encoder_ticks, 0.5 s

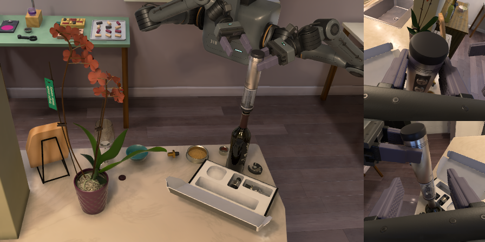R joints 98 6 -56 106 -67 -30 -55, 439 209 504, 52 78 -34, 83 -55 0, 70. L joints 121 88 -79 123 -52 15 -71, 486 299 507, 75 -56 -34, -60 -80 0, 48. Torso joints 472. Base. Camera 1656 711 1150, -69 -40 -60, -55 83 7
3165,2116,1405,3259,1283,1708,1419,70,3420,3047,1151,3451,1456,2220,1239,48,472,0,0,2048

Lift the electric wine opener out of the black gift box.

3177,2096,1400,3245,1280,1698,1430,70,3414,3050,1149,3455,1463,2217,1235,30,472,0,0,2048
